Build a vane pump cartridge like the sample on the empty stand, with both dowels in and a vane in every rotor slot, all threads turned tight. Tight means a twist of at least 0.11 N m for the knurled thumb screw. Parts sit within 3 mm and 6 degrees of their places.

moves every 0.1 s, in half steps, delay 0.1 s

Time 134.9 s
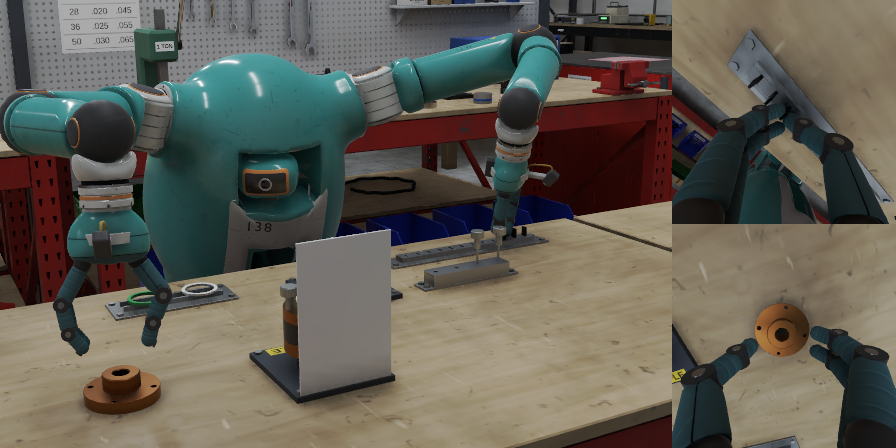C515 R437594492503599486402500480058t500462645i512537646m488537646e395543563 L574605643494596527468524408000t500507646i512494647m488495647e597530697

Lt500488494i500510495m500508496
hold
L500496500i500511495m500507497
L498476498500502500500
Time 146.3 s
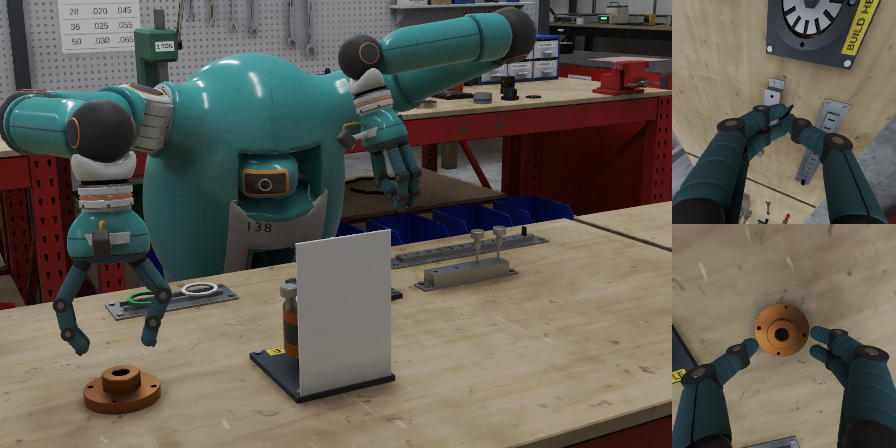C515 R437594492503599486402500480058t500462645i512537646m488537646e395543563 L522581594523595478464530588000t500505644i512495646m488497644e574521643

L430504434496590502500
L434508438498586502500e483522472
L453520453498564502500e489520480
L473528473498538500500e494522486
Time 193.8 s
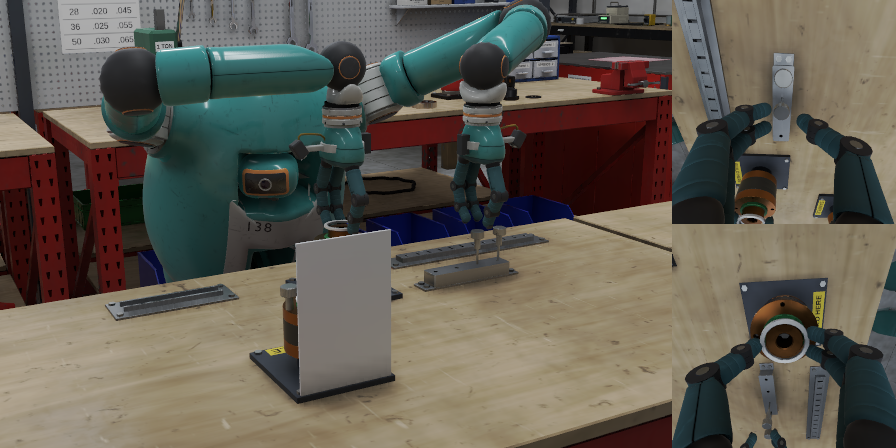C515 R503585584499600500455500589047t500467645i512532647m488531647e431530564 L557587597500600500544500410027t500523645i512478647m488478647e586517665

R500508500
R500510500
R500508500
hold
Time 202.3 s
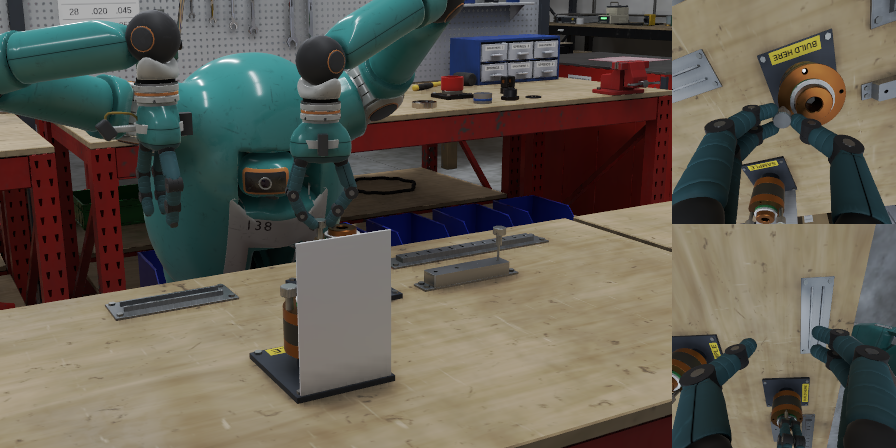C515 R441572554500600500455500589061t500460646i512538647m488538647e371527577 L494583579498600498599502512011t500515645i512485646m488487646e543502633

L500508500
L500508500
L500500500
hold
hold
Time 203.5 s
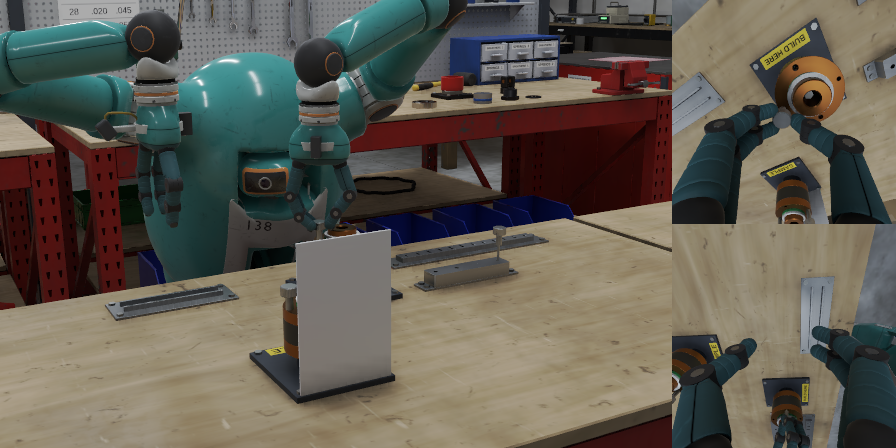C515 R441572554500600500455500589061t500460646i512538647m488538647e371527577 L494583579499600500595501467011t500515645i512485646m488488646e545507631

L498500500500616500500
L498500500500616500500
L498500500500616500500e510522492
L498500502500616500500
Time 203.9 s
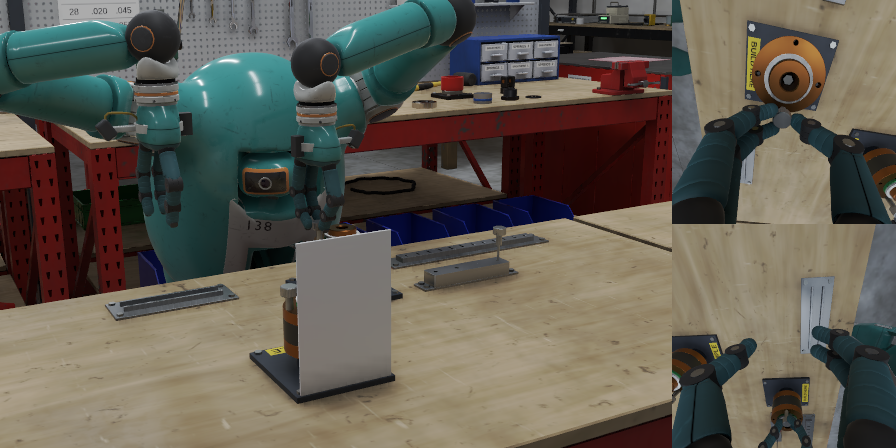C515 R441572554500600500455500589061t500460646i512538647m488538647e371527577 L493583579500600500537500407011t500515645i512486646m488488646e548513628

L498500502500616500500
L500500502500614500500
L500500502498616500500
L500500502498616500500
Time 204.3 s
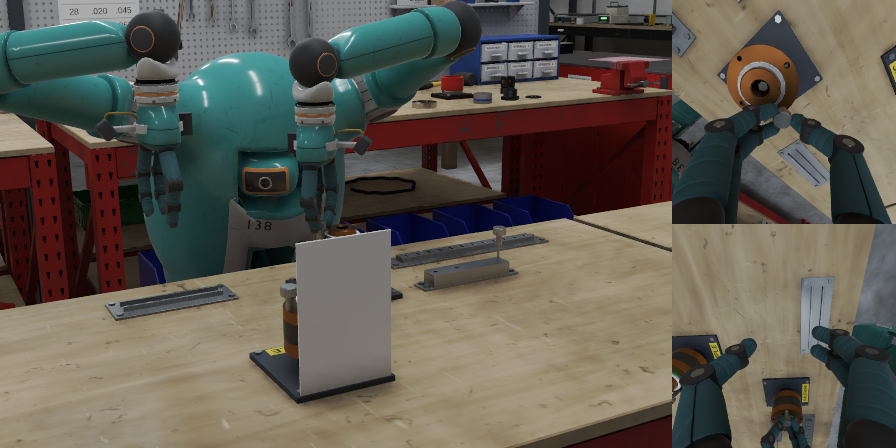C515 R441572554500600500455500589061t500460646i512538647m488538647e371527577 L493583579500600500454500411011t500515645i512486646m488488646e550519627

L500500502500614500500e506520494
L500500502500616500500
L502500502500616500500
L502500502500616500500
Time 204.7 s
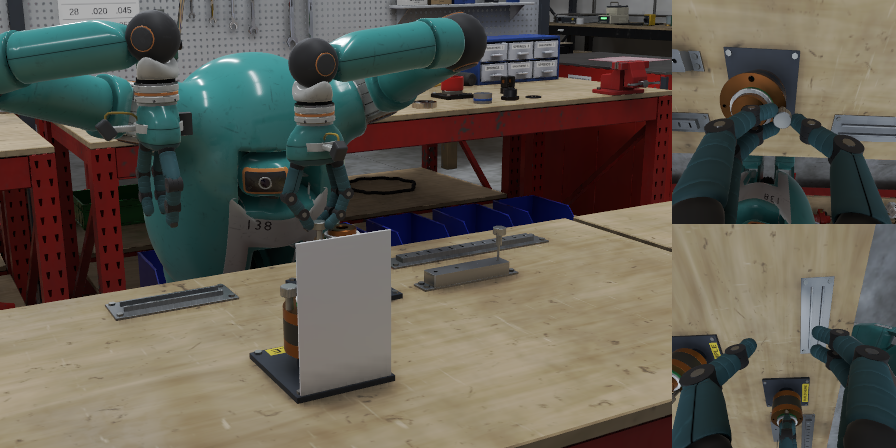C515 R441572554500600500455500589061t500460646i512538647m488538647e371527577 L493583580500600500403500476011t500515645i512486646m488488646e552523626

L502500502500616500500e504514496
L502500502500616500500
L502500500500616500500
L502500500500616500500
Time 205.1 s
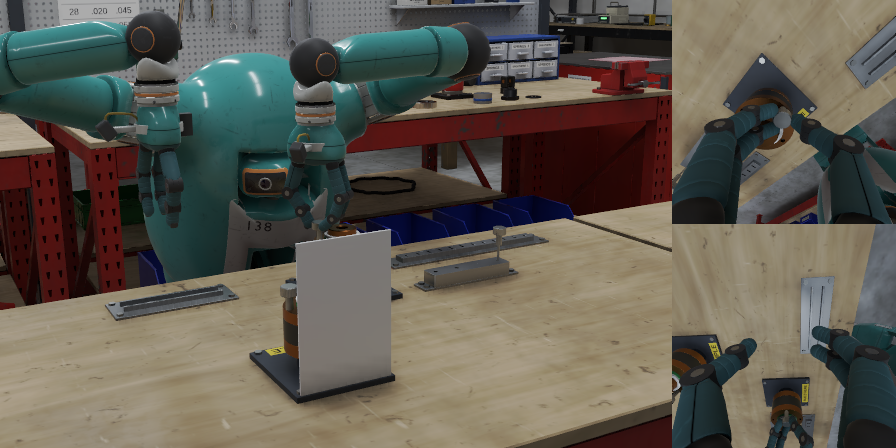C515 R441572554500600500455500589061t500460646i512538647m488538647e371527577 L493583580500600500418500557011t500515645i512486646m488488646e553527625

L502500500500616500500
L502500500500616500500e502510498
L502500500500616500500
L502500500500616500500t500492497i500507498m500503499
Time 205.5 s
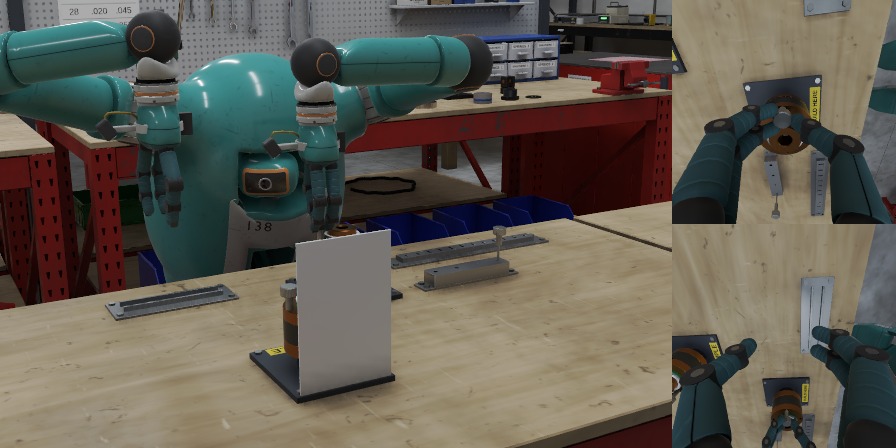C515 R441572554500600500455500589061t500460646i512538647m488538647e371527577 L493583580500600500490500599011t500515645i512486646m488488646e554530624

L502500498500616500500t500497499i500502499m500501500
L502500498502608500500t500501500i500499500m500499500
L500500500502568500500t500502500i500498500m500498500
L500500500500526500500t500503500i500497500m500497500
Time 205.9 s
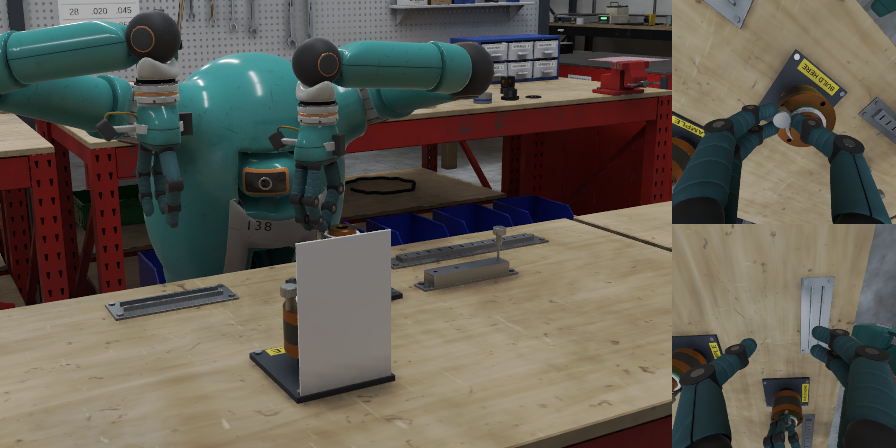C515 R441572554500600500455500589061t500460646i512538647m488538647e371527577 L494583580500600500564500577014t500516645i512484646m488487646e554534623

Lt500503500
Lt500502500m500498500
L500500500500492500500i500500499
L498500500500452500500i500501500m500498500
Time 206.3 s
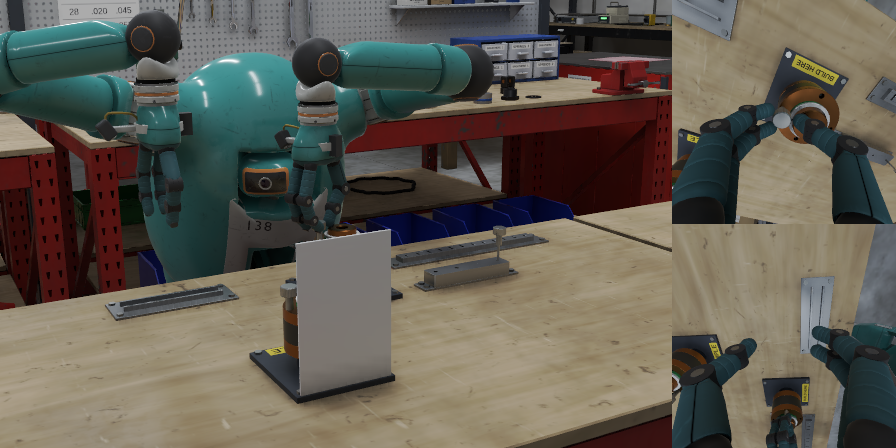C515 R441572554500600500455500589061t500460646i512538647m488538647e371527577 L494583580500600500567500574019t500519645i512481646m488484646e554534623

L496500500500410500500t500501500i500499500m500497500
L498500502500390500500e498480504
L498500500500386500500
L498498500500386500500
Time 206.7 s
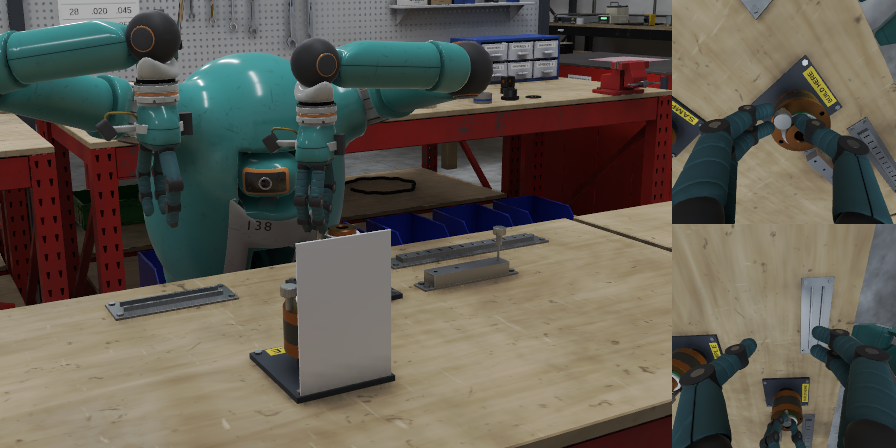C515 R441572554500600500455500589061t500460646i512538647m488538647e371527577 L493583580500600500509500600021t500520645i512481646m488481646e554531624

L498500500500384500500
L500498500500386500500
L500500500500386500500e496480504
L500500498500386500500
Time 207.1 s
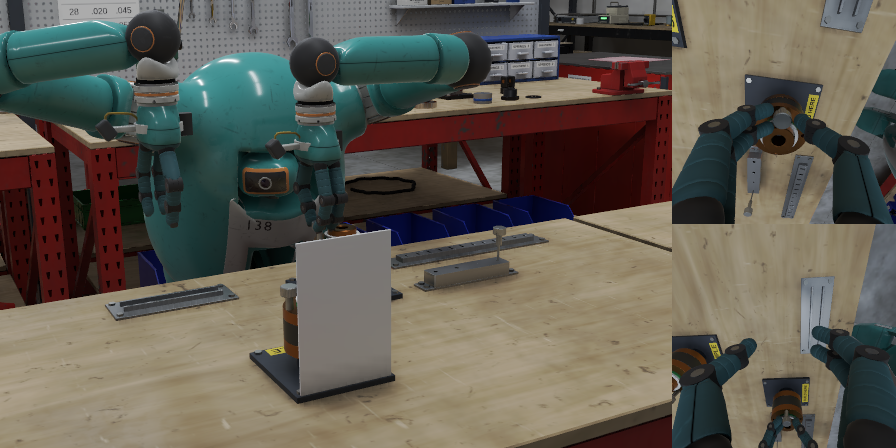C515 R441572554500600500455500589061t500460646i512538647m488538647e371527577 L493583580500600500431500572022t500520645i512481646m488481646e553527625

L498500498500386500500
L498502498500386500500
Re500502500 L500500498500386500500e494476506
L500498498500386500500
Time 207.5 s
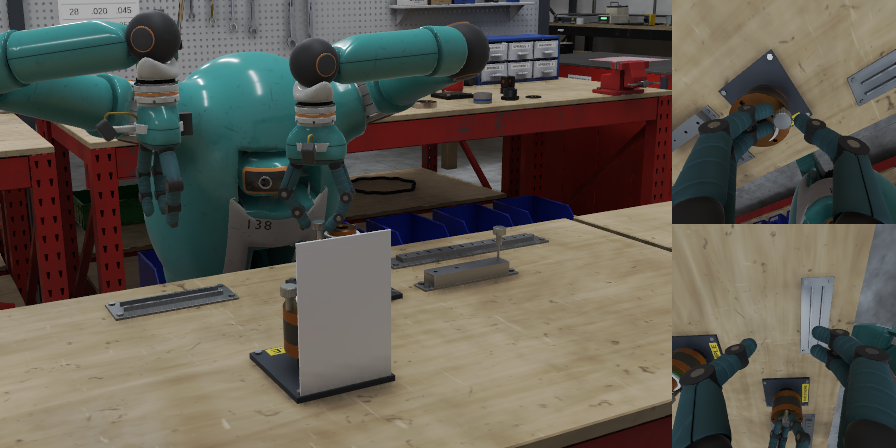C515 R441572554500600500455500589061t500460646i512538647m488538647e371526577 L493584579500600500400500497022t500520645i512481646m488481646e552523626

L500498498500386500500
L500498498500386500500
L502500500500384500500
L502500500500386500500e488472506
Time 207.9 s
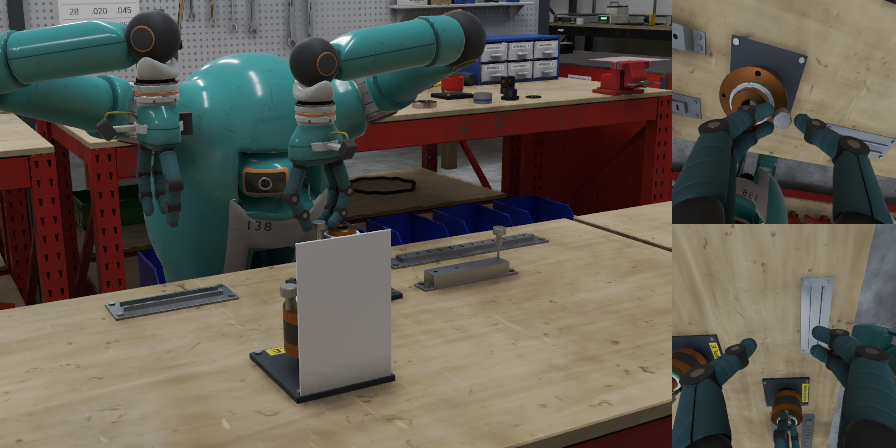C515 R441572554500600500455500589061t500460646i512538647m488538647e371527577 L493583579500600500437500423022t500520645i512481646m488481646e551519627

L502500500500386500500
L502500500500386500500
L502502500500386500500
L502500500500386500500
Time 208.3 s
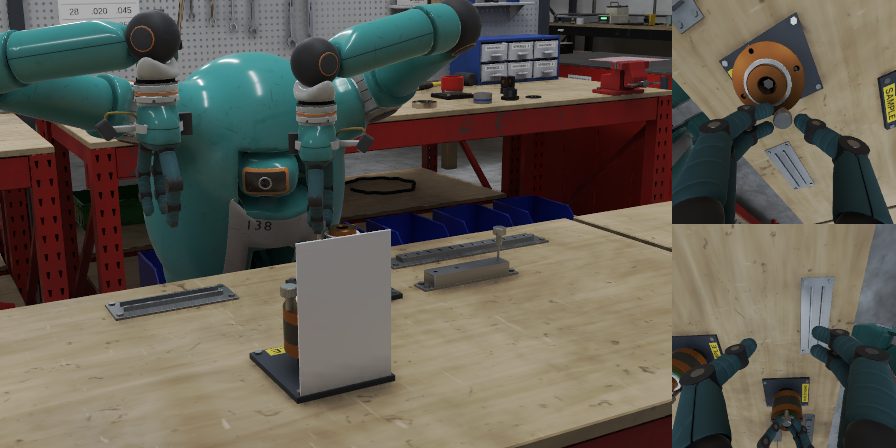C515 R441572554500600500455500589061t500460646i512538647m488538647e371526577 L493583579500600500516500401022t500520645i512481646m488481646e549513629

L502500500500386500500e484470510
L500498502502386500500
L500498502502386500500
L500500502500386500500
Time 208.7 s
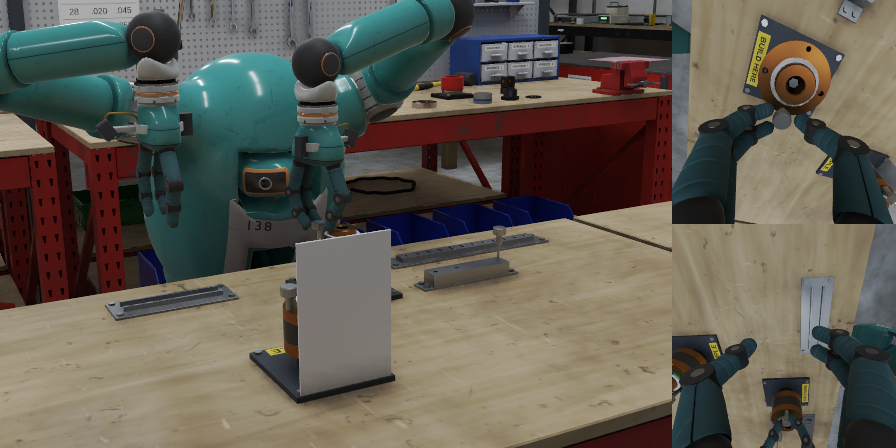C515 R441572554500600500455500589061t500460646i512538647m488538647e371527577 L493583579500600500585500447022t500520645i512481646m488481646e545507631

L500502502500388500500t500497500i500503500m500503500
L500500502500388500500t500496500i500504500m500504500
L500498500500394500500t500496500m500504500e472470511
L500500500500434500500t500496500i500504500m500504500
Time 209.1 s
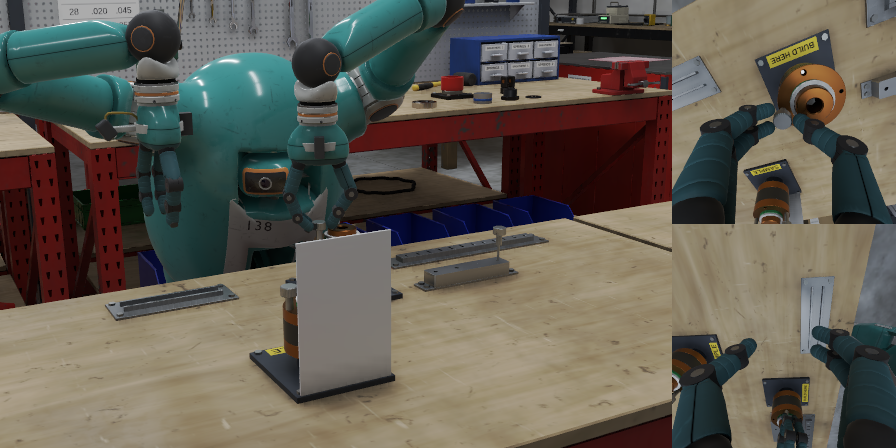C515 R441572554500600500455500589061t500460646i512538647m488538647e371527577 L494583580500600500596500527016t500517645i512483646m488484646e541502633

L500500500500474500500t500499500i500499500m500499500
Lt500496498i500502499m500502499
Lt500491496i500505498m500506498
L498500500500508500500t500489495i500508497m500508497
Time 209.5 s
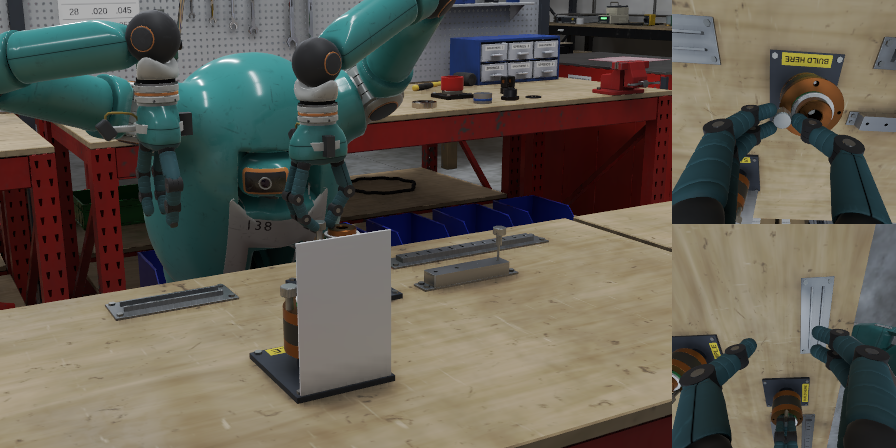C515 R441572554500600500455500589061t500460646i512538647m488538647e371527577 L494583579500600500589500546014t500516645i512484646m488485646e540501633

L498500500500548500500t500490496
L500500500500590500500i500508498
L500498498500610500500i500507498
L498498500500614500500
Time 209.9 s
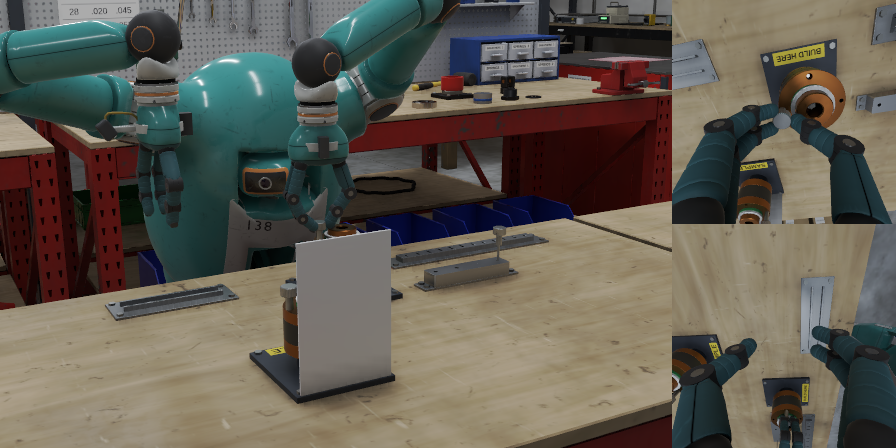C515 R441572554500600500455500589061t500460646i512538647m488538647e371527577 L494584579500600500600500504011t500515644i512486646m488487646e543505632

L498500500500614500500
L498500500500614500500
L498500500500612500500
L498500500500612500500e512524492
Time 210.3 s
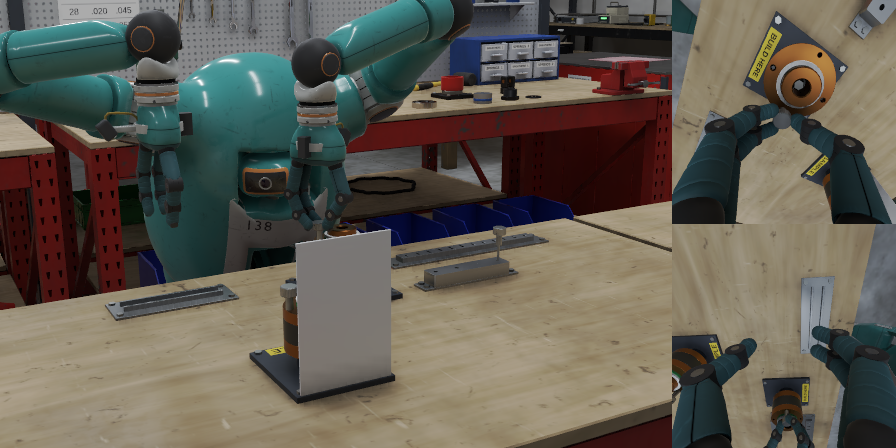C515 R441572554500600500455500589061t500460646i512538647m488538647e371526577 L493584579500600500569500428011t500515645i512486646m488487646e547511629

L498500500500614500500
L498500502500614500500
L498500502500614500500
L498500502500614500500e508520494
